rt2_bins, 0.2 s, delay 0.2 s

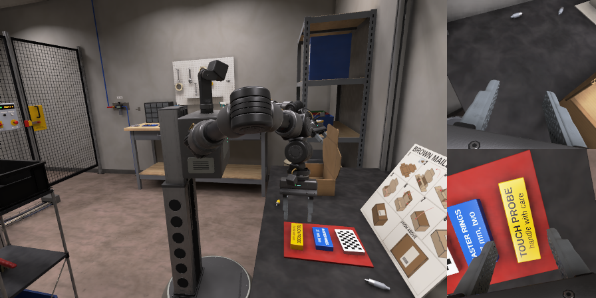R 408 -429 72, -3 -18 -98, -99 16 0, 60. L 672 225 165, 51 -57 -64, -75 -66 -1, 53. Base. Camera 281 -1149 476, -13 96 -24, 99 13 -5

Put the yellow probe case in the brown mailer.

0 128 128 119 128 128 128 115 128 128 128 128 128 128 132 128 128 128
